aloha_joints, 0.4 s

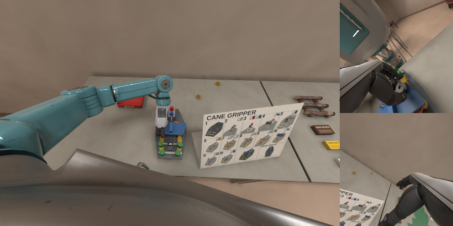R joints 93 70 -44 112 82 -103 36, 426 -363 1297, 0 0 -100, 100 0 0, 96, tips 15 -12 123, 21 106 124, 4 106 125. L joints 56 25 -73 81 93 -98 -112, 351 125 877, -4 -2 -100, 96 27 -4, 36, tips 15 -21 124, 24 -72 125, 6 -72 126. Torso joints 384. Base. Head 15 57. Camera 111 18 1427, 52 14 -84, 26 -97 0
[0.974, 0.442, -1.269, 1.409, 1.625, -1.717, -1.951, 0.37, 0.015, -0.021, 0.124, 0.024, -0.072, 0.125, 0.006, -0.072, 0.126, 1.630, 1.217, -0.776, 1.958, 1.432, -1.804, 0.636, 1.00, 0.015, -0.012, 0.123, 0.021, 0.106, 0.124, 0.004, 0.106, 0.125, 0.384, 0.000, 0.000, 0.000, 0.264, 1.001]

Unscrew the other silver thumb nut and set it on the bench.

[1.136, 0.313, -1.549, 1.336, 1.624, -1.803, -2.308, 0.38, 0.016, -0.021, 0.124, 0.024, -0.072, 0.125, 0.006, -0.072, 0.126, 1.633, 1.215, -0.775, 1.957, 1.433, -1.807, 0.637, 1.00, 0.015, -0.012, 0.123, 0.021, 0.106, 0.124, 0.004, 0.106, 0.125, 0.384, 0.000, 0.000, 0.000, 0.262, 1.000]
